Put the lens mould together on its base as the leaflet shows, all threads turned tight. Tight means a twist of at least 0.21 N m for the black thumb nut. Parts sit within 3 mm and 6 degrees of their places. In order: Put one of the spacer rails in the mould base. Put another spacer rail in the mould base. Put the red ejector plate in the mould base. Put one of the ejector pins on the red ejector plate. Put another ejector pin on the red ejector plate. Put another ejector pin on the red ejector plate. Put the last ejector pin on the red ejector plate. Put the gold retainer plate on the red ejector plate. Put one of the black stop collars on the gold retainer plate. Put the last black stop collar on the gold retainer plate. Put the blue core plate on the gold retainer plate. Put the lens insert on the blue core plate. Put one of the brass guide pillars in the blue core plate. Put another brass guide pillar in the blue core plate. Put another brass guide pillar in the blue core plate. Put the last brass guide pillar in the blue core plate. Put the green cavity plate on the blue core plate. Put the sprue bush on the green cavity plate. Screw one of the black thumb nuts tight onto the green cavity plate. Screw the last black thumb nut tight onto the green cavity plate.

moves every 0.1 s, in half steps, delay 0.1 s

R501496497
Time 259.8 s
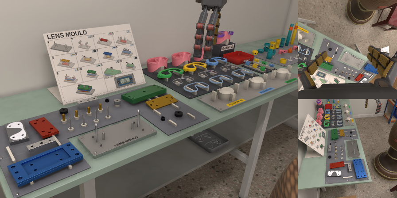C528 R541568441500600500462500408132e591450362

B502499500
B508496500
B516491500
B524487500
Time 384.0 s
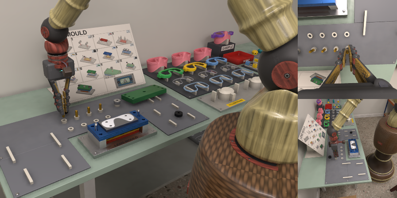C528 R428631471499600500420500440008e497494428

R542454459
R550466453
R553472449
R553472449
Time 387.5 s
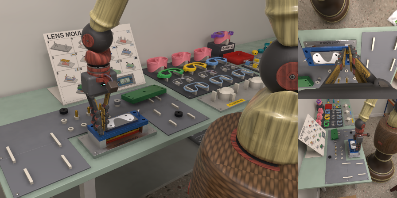C528 R466629436500600500420500440008e517473409

hold
hold
R503498501498502501512
hold
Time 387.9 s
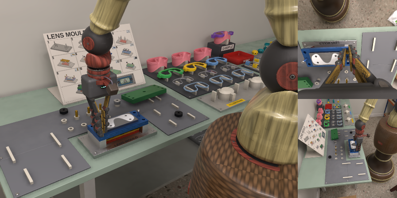C528 R466631435500600500420500440008e516473410

R503498501500500500500
hold
hold
hold
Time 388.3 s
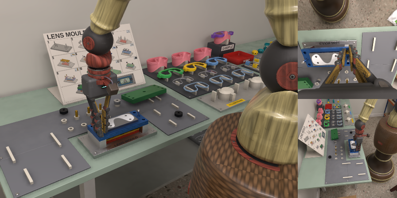C528 R466631436500600500419500441014e516473410

hold
hold
hold
R501472502
R496452509500500500504
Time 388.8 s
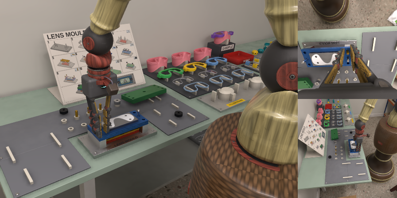C528 R466631435500600500419500441021e516473410

R478458536
R460482564500500500500
R448500579
R449510581
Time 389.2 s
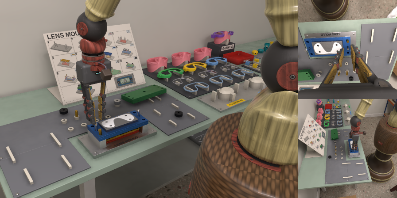C528 R459624445500600500419500441025e517472412

R450514579
R453514577
R453516577
R452518578
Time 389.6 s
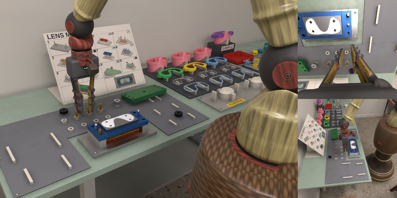C528 R448627463500600499419500441024e509481422

R451520576
R452518571
R463518556
R475516539
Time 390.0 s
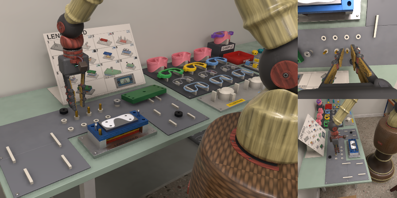C528 R437632479500600499419500441024e502493432

R489508519
hold
hold
R501496497
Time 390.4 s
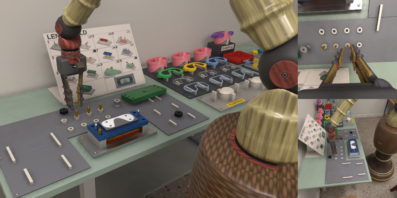C528 R435634483500600500419500441024e500497435

R499500498
R499510498
R501522497
R504524498
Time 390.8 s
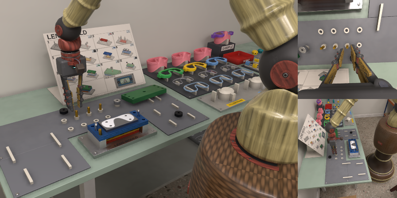C528 R434636483500600500419500441025e499498435

R504518498
R502508499
hold
hold
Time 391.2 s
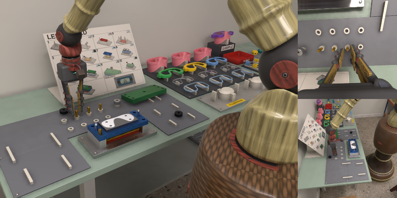C528 R435640483500600500419500441024e498501436

R502496499500500500476
R502496499
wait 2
R501496497
hold
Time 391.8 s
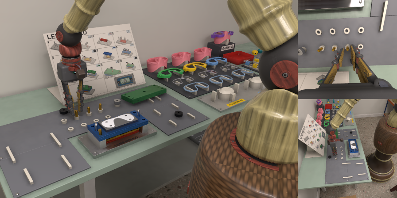C528 R435640483500600500419500441021e498501436

hold
hold
hold
hold
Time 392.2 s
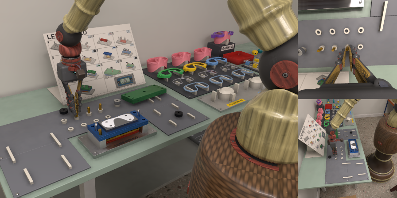C528 R435640483500600500419500441009e498501436

hold
hold
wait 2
R503494496
hold
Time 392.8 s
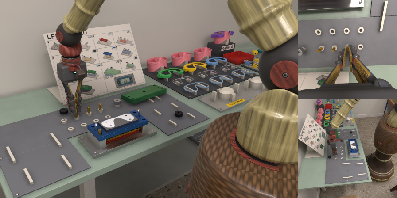C528 R435640483500600500419500441008e498501436

hold
hold
R501472497
R504448494
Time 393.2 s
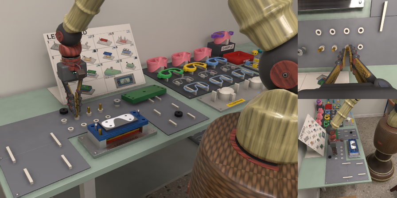C528 R435640483500600500419500441008e498501436

R512438483
R522444467
R529456454
R534468447
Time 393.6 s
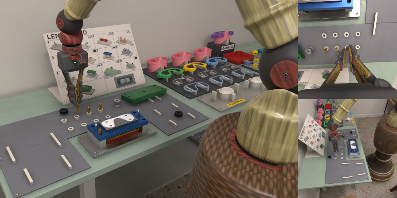C528 R437628478499600500419499441008e503492431

R536478442
R536478442
R537478444
R539478443
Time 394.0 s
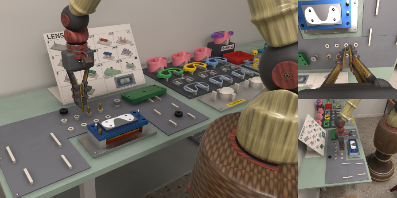C528 R445623466499600501419500441008e508482424

R538478441
R537480444
R533494450
R528510457
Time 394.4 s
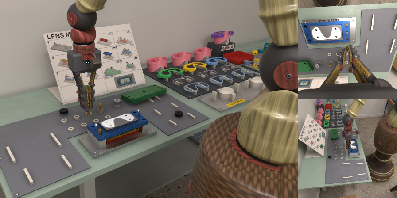C528 R453620453499600501419500441008e515475416

R517524476
R507528492
R502518499
hold
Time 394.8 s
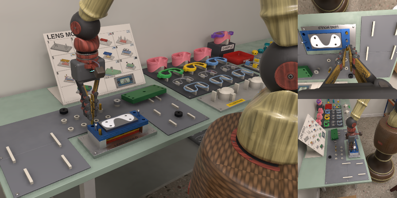C528 R455625449500600500419500441008e514476415

hold
hold
hold
hold
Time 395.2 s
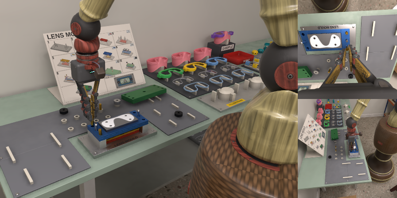C528 R456625449500600500419500441008e514475415

R501498502
hold
R503498501
hold
hold
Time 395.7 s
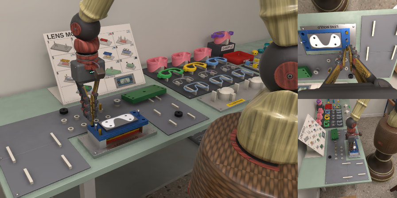C528 R456625449500600500419500441008e514476415

hold
R503504501
R503510501
R502512499
R502512499
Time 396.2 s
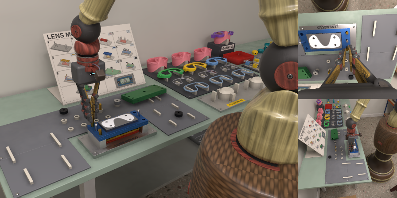C528 R456627449500600500419500441008e513476416

R502512499
R502512499
hold
hold
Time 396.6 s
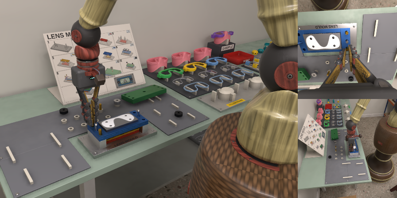C528 R456631449500600500419500441008e512478416

hold
hold
hold
R504496498
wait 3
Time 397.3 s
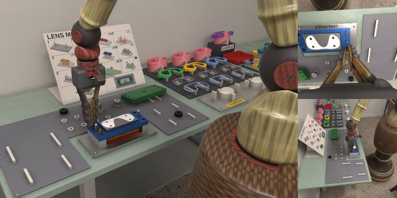C528 R456630449500600500419500441008e512478416

R504496498500500500512
hold
hold
hold
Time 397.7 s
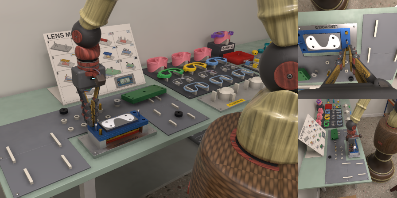C528 R456630449500600500419500441010e512478416

hold
hold
hold
hold
R500472504
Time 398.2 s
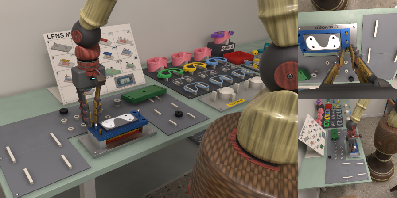C528 R456630449500600500419500441020e512478416

R497452517500500500504
R491466549
R485500581
R477522598
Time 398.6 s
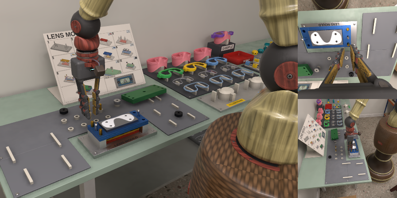C528 R455624454499600500419500441020e514476417

R476526599
R478524596
R483520591
R487520573
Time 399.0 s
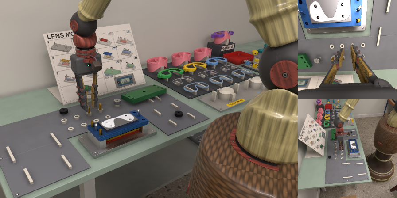C528 R449630475500600499419500441024e509486430

R488518553
R495512525
hold
hold
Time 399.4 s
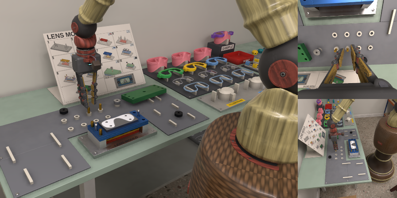C528 R447634488500600499419500441024e506494437

hold
hold
hold
R499498498
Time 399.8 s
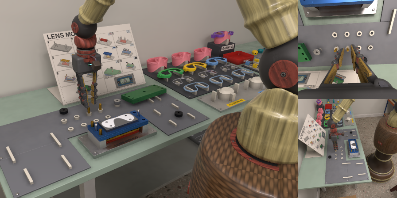C528 R447634487500600500419500441025e506494437

hold
hold
hold
R501510497
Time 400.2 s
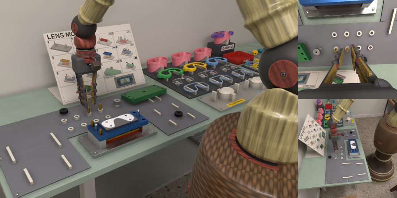C528 R446634488500600500419500441024e506494437

R501522497
R502526499
R500520500
hold
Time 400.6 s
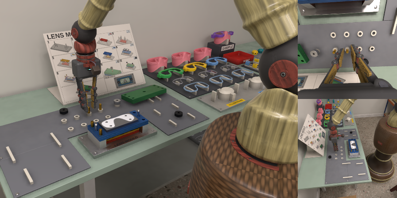C528 R446639488500600500419500441024e505497438

R501498497
R503494496501500502476
hold
hold
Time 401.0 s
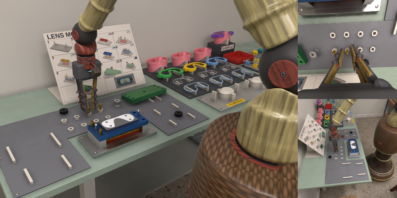C528 R446640487499600500419500441024e504497439

hold
hold
hold
hold
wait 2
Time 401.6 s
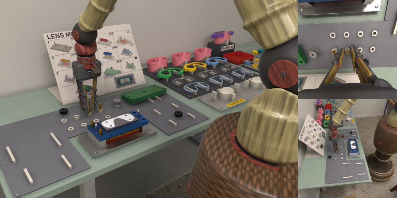C528 R446640487499600500419500441021e504497439

hold
hold
hold
hold
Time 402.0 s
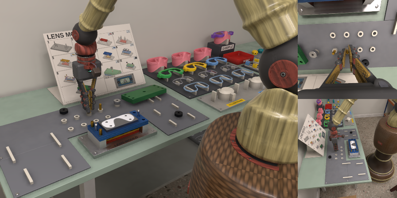C528 R446640487499600500419500441009e504497439

hold
hold
hold
R502472499
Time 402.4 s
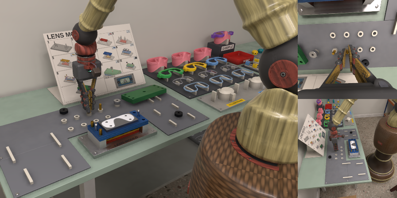C528 R446640487499600500419500441008e504497439

R505446497
R519434488
R536442478
R549454473
